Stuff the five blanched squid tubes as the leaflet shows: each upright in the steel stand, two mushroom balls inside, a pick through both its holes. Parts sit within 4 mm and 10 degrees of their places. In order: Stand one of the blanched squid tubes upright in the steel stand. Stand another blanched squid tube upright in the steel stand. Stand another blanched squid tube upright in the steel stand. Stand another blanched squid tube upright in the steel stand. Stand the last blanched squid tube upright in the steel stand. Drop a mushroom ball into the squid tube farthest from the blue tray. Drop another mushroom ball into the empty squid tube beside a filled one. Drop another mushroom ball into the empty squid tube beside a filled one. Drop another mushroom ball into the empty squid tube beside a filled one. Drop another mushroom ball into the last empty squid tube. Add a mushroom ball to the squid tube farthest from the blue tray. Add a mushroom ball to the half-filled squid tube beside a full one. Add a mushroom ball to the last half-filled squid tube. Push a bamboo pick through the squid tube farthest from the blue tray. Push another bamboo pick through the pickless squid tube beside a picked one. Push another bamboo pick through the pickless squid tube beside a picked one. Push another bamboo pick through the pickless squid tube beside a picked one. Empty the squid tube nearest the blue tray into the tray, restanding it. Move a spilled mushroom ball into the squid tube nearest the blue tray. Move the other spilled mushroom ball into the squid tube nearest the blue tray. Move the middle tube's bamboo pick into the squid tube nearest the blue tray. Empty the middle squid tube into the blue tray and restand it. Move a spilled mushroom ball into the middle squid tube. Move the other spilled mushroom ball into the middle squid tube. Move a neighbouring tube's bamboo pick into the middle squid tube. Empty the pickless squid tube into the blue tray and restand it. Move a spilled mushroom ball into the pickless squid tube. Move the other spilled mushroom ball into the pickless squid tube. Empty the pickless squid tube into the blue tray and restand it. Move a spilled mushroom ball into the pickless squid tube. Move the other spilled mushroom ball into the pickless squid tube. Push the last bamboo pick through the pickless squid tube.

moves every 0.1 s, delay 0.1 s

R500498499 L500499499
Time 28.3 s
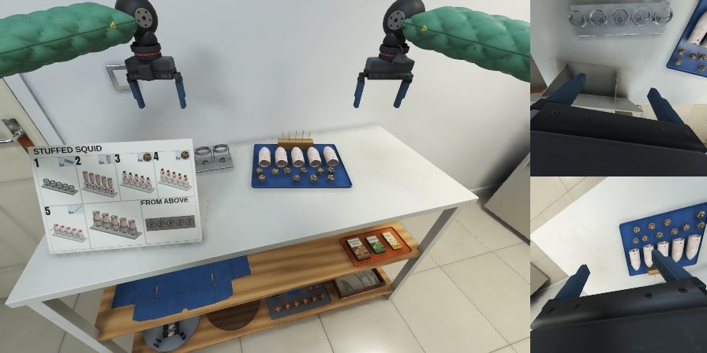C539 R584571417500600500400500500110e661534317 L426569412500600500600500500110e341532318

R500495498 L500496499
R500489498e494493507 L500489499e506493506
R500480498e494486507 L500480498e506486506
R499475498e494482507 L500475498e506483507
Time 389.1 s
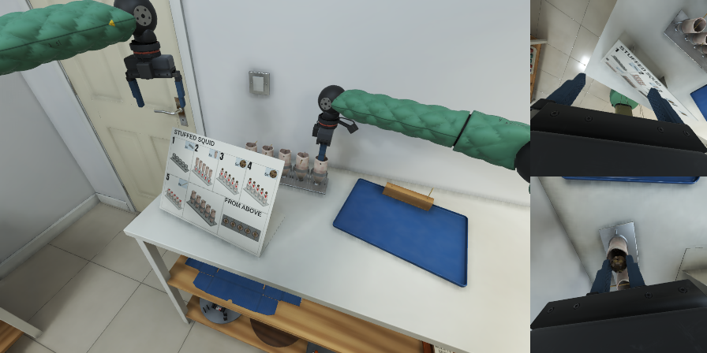C539 R553625428500600501467501406026e642564337 L426569412500600500600500500110e342531318

hold
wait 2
R502498498
hold
hold
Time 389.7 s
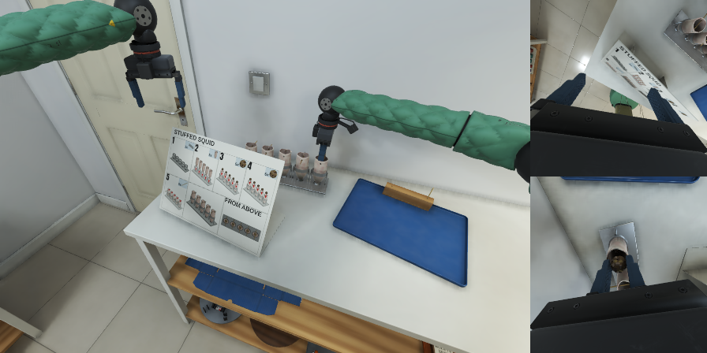C539 R554625428500600501466501406026e642564336 L426569412500600500600500500110e342531318

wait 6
R501499499
R502499500
hold
R501498499
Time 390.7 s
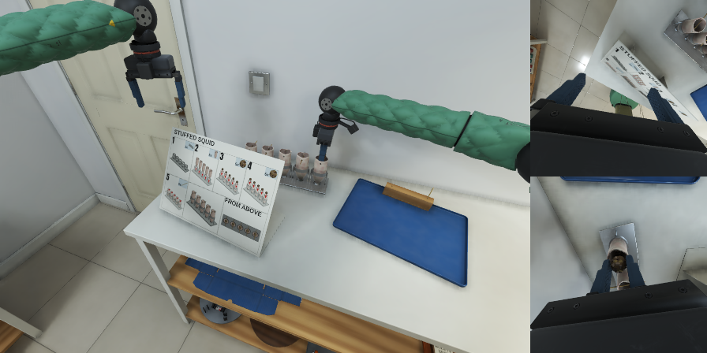C539 R554625428500600501466501406026e642564336 L426569412500600500600500500110e342531318

hold
R501498499500500500510
hold
hold
hold
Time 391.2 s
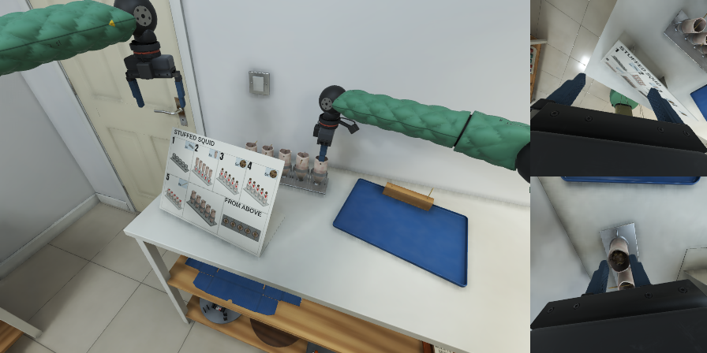C539 R554625429500600500466500406037e642564336 L426569412500600500600500500110e342531318

hold
hold
R500497499
R498489499
R494482501
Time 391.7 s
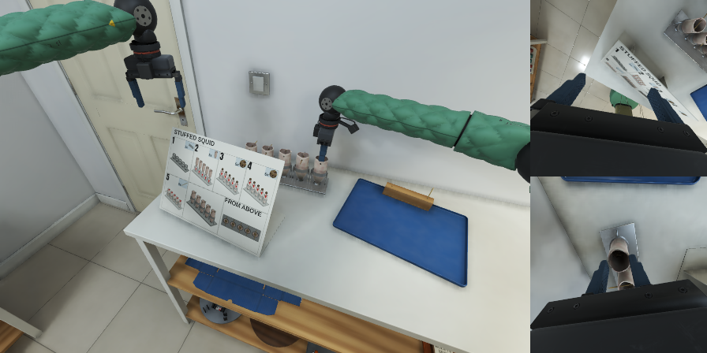C539 R554625429500600500466500406036e642564336 L426569412500600500600500500110e342531318

R485482504
R477487507
R475491508
R478494507
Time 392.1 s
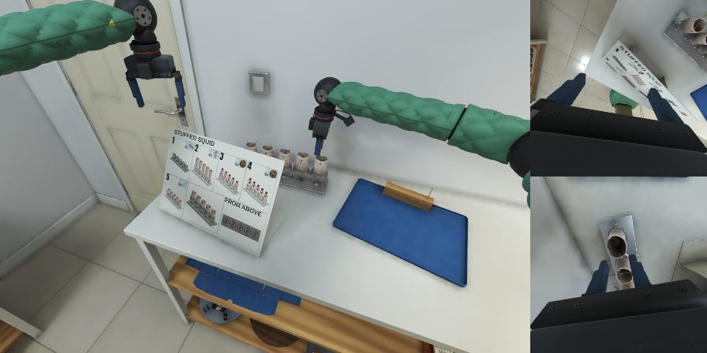C539 R550619430500600500466500406036e638562340 L426569412500600500600500500110e342531318

R487497504
R495498500e488501507
Re493500504
hold
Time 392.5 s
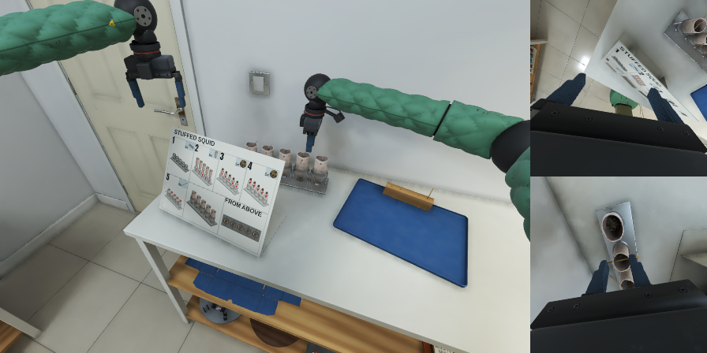C539 R542618433500600500466500406036e633562343 L426569412500600500600500500110e342531317

R501499499
hold
hold
hold
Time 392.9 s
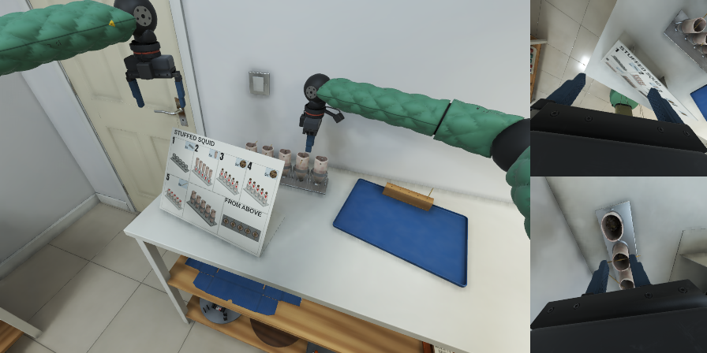C539 R542618433500600500466500406036e633561343 L426569412500600500600500500110e342531318

hold
hold
hold
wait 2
R510502495500500500505
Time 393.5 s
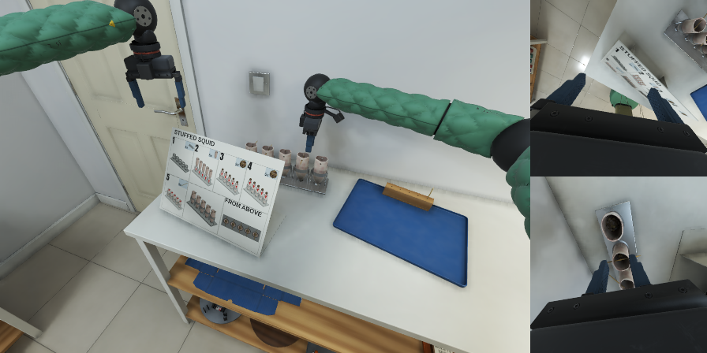C539 R542618433500600500466500406036e633561343 L426569412500600500600500500110e342531318

R519505492500500500512
R526506490
R527507489500500501506
R521513491
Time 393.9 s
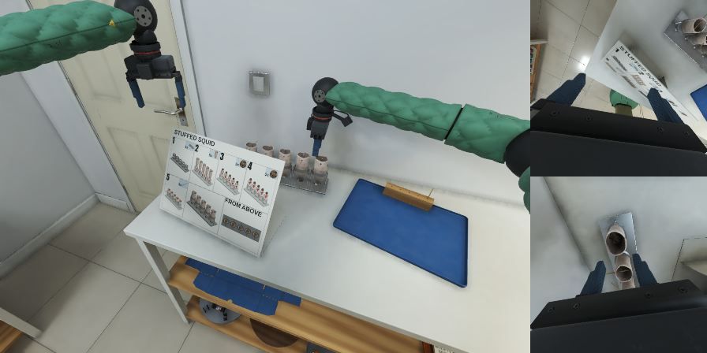C539 R548620431500600500466501406048e638562339 L426569412500600500600500500110e342531318

R513518494
R504518498e495508503
R501516499
R500512499
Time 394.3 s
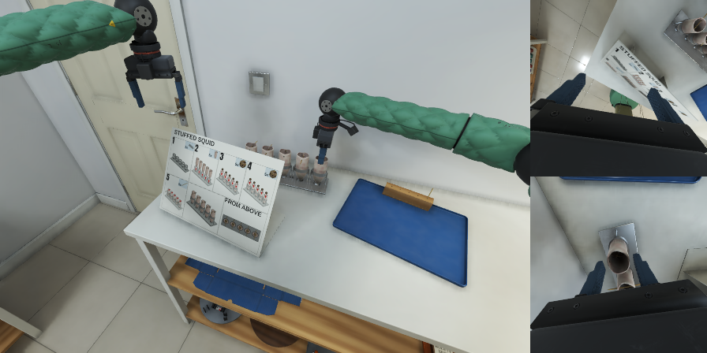C539 R554627429500600500466500406050e642565336 L426569412500600500600500500110e342531318

R501510498
R501505499
hold
hold
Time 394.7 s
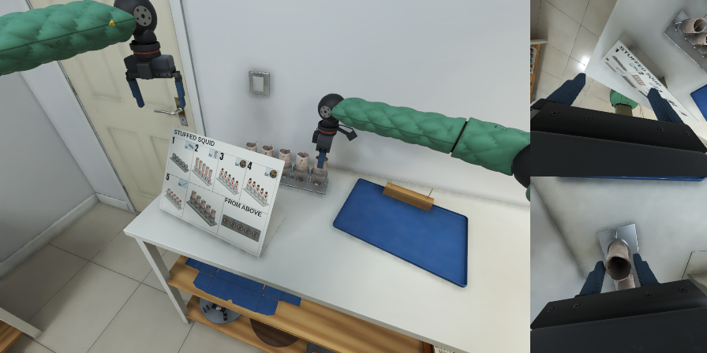C539 R554632428500600500466500406050e642567336 L426569412500600500600500500110e342531318

R501498499500500500497
hold
R500499499500500500497
hold
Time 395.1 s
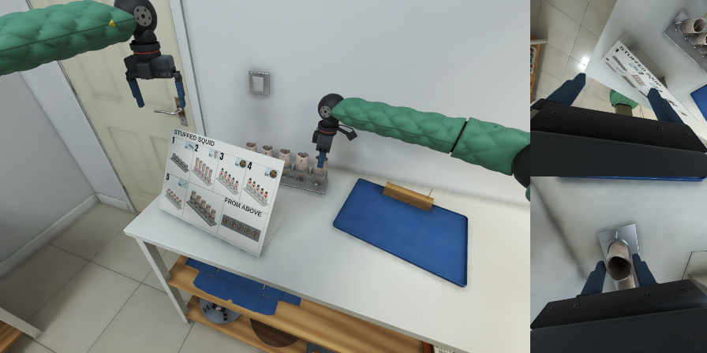C539 R554631428500600500466500406044e642567336 L426569412500600500600500500110e342531318

R501499498500500500497
hold
R501498499500500500497
hold
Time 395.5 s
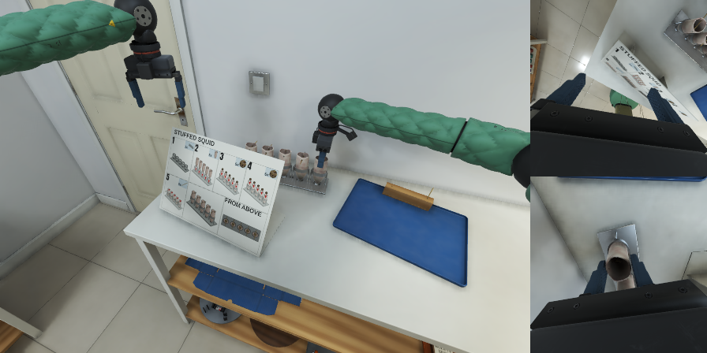C539 R554632428500600500466500406041e642567336 L426569412500600500600500500110e342531318

R500498499500500500497
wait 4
R501497499
R500497499
hold
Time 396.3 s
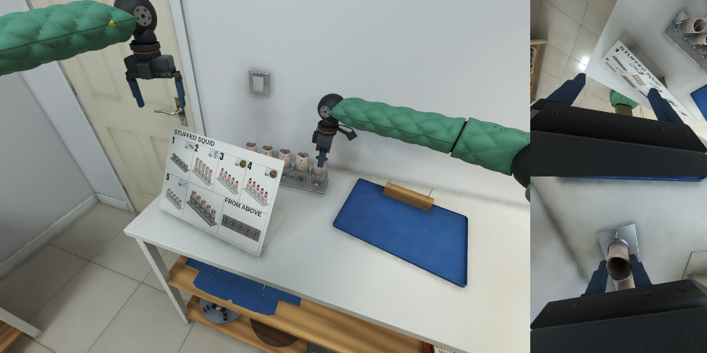C539 R554631428500600500466500406038e642567336 L426569412500600500600500500110e342531318

R499498498
hold
R500499498
hold
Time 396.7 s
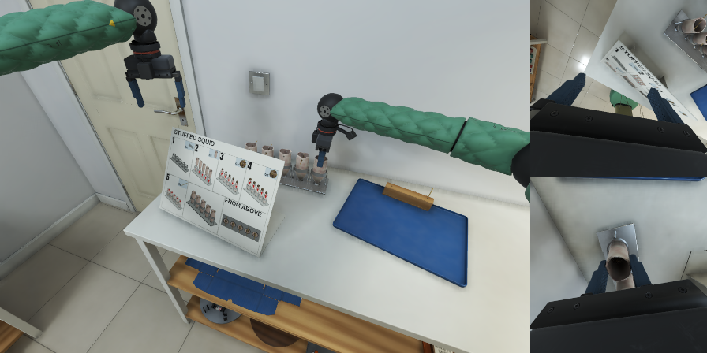C539 R554631428500600500466500406038e642567336 L426569412500600500600500500110e342531318

hold
R500499499
hold
R500499499500500500512
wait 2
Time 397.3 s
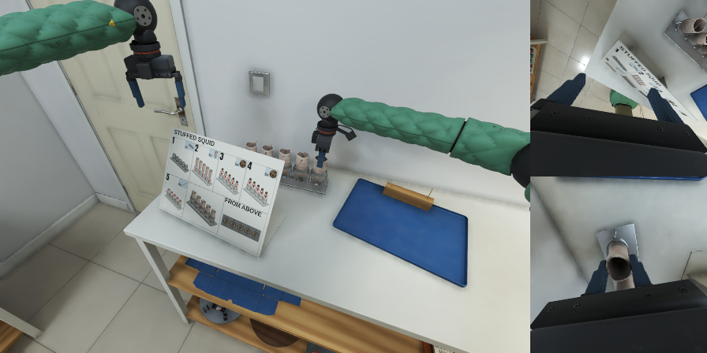C539 R553632428500600500466500406038e642567336 L426569412500600500600500500110e342531318

hold
R501497499
R501491499
R501485499
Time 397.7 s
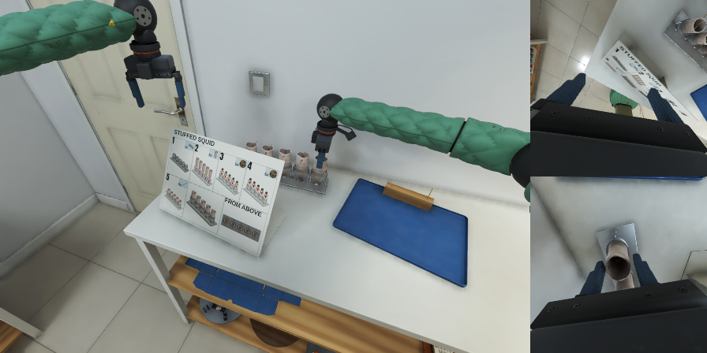C539 R553631428500600500466500406050e642567336 L426569412500600500600500500110e342531318

R501480498
R500479499
R495480501
R488483503
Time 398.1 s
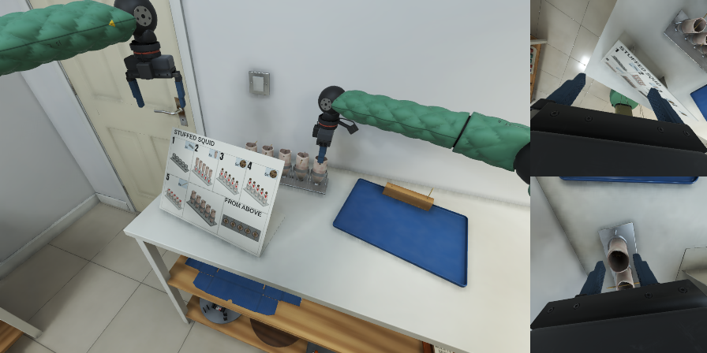C539 R553624428500600500466500406050e642564336 L426569412500600500600500500110e342531318

R482485505e479494515
R478487507
R480489506
R484492504
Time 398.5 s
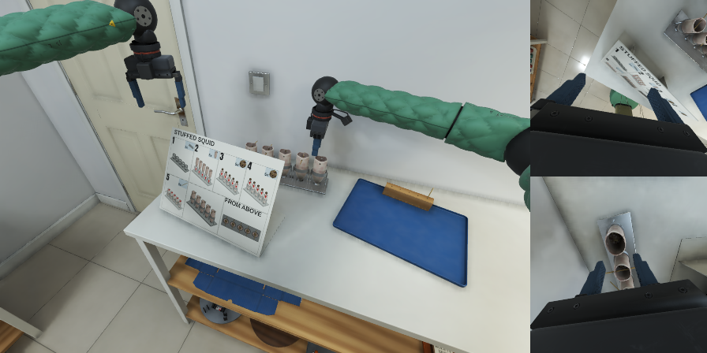C539 R548619430500600500466500406050e637561340 L426569412500600500600500500110e342531318

R491494502
R497496500
R500498499
hold
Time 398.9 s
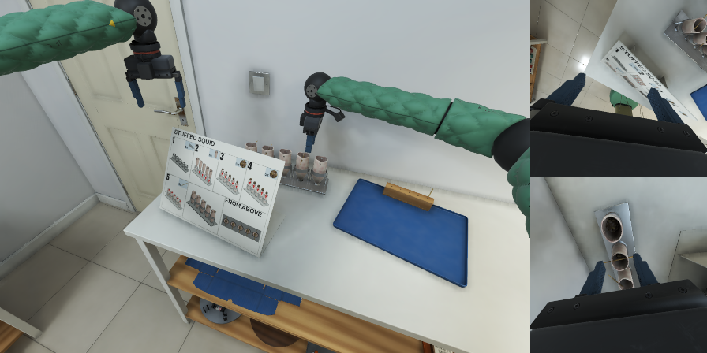C539 R542617432500600500466500406050e633561343 L426569412500600500600500500110e342531318

hold
hold
hold
R501498499
R501498499
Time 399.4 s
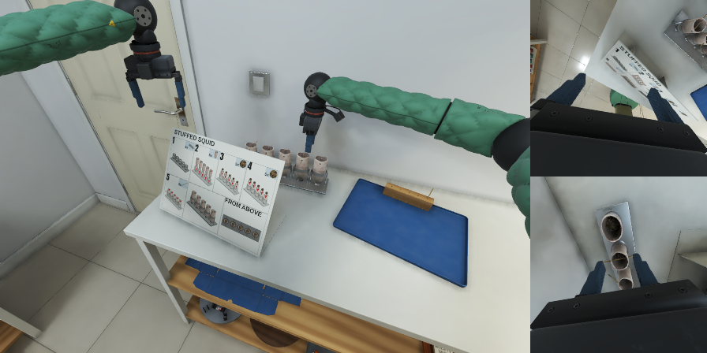C539 R542617432500600500466500406050e633561343 L426569412500600500600500500110e342531318

hold
hold
R497499500500496500497
R493499502500491500500
R491499503500486500500
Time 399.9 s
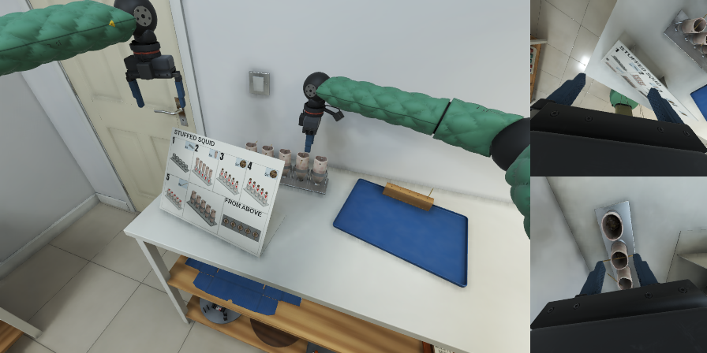C539 R541617432500600500468500405050e632561343 L426569412500600500600500500110e342531318

R493499503500483500497
R493499502500481500500
R494499501501482500497e486502508
R494499501501481500500e486500508
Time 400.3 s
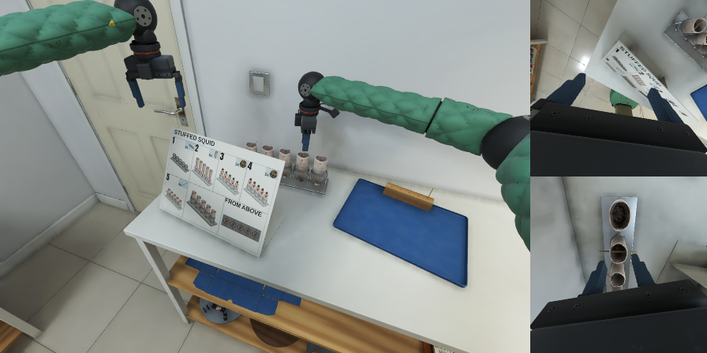C539 R537617434500600499494499400041e629561345 L426569412500600500600500500110e342531318

R494498502500481500497
R493499502500481500500
R493499502500481500497
R493499502500481501500
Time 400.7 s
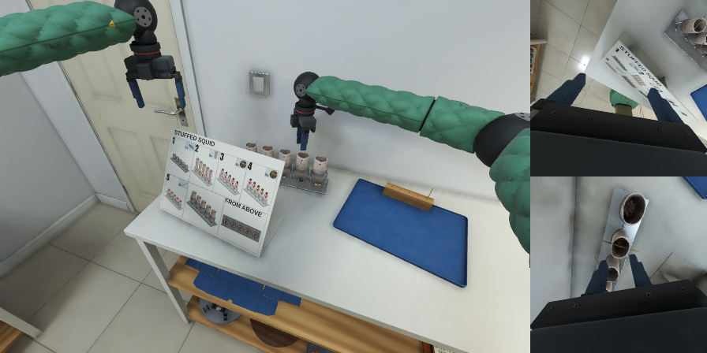C539 R534617435501600500522500402035e626560347 L426569412500600500600500500110e342531318

R493498502500481501497
R494499502500482500500
R494499502501482500497e486501507
R493499502501481500500e484500508
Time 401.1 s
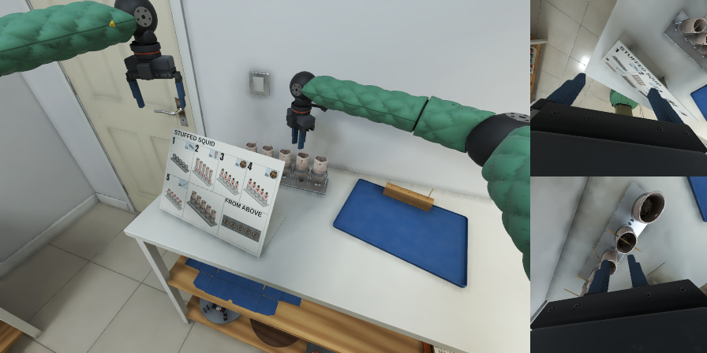C539 R531618437500600499548499412029e623561348 L426569412500600500600500500110e342531318

R493498502500481500497
R493499501500482500500
R494500501500482500497
R493498502500481500500
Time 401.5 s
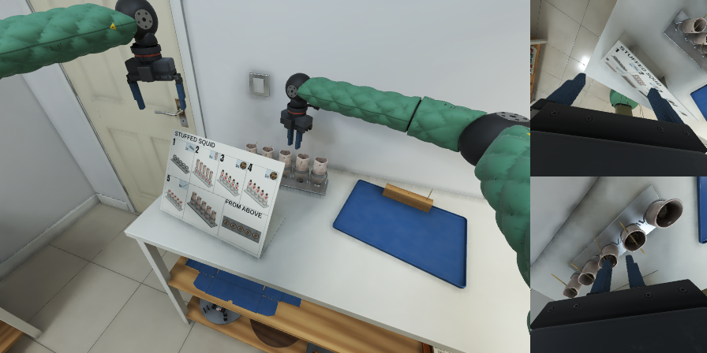C539 R528619438500600500570500428023e620561350 L426570412500600500600500500110e342531318

R493498502500481500497
R493499502500481501500
R493499502500482501497e484503507
R492500502501483500500e484500507
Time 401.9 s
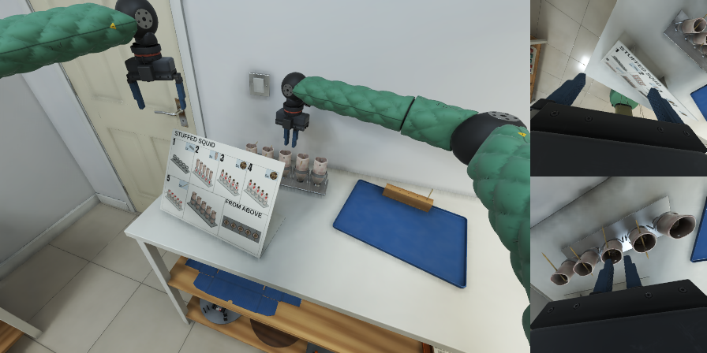C539 R524619439500600499587500451017e617562351 L426570412500600500600500500110e342531318

R492501503501486500497
R494504502500492500500
R497506500500497500497
R500506499
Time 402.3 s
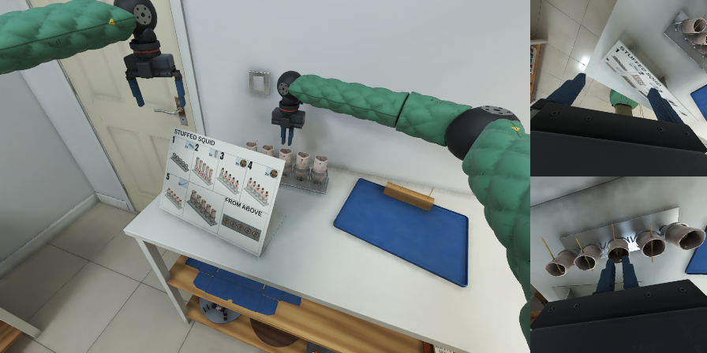C539 R521619441500600500594500466011e614559353 L426568412500600500600500500110e342531318

R502502499500500500497
hold
hold
hold
hold
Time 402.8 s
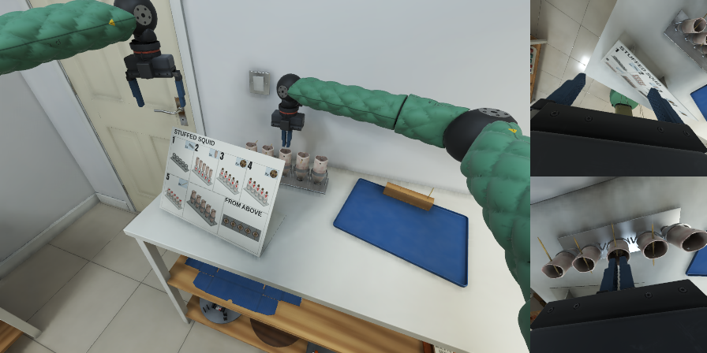C539 R521620441500600500594500466006e614561353 L426568412500600500600500500110e342531318

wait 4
R500502499500499500500
R500506499500498500500
R500508498500498500500
R501508499500498501500
